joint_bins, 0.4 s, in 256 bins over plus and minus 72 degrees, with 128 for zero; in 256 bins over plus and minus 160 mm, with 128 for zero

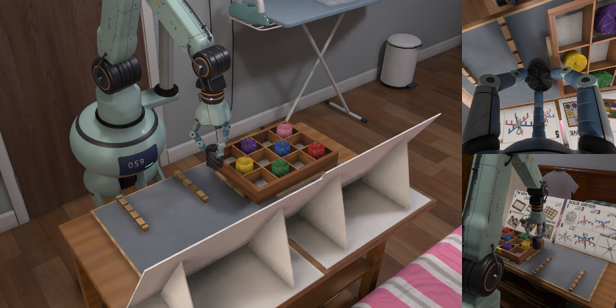R joints -12 7 114 -3 49 -32, 390 78 146, 1 -1 -100, 70 71 0, 43, tips 0 -30 146, 26 15 146, -26 14 146. Torso joints 221. Base. Camera 1299 -524 869, -67 48 -56, 59 80 -1

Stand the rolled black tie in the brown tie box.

106 129 137 123 120 154 51 128 128 128 128 128 128 128 128 128 128 128 128 128
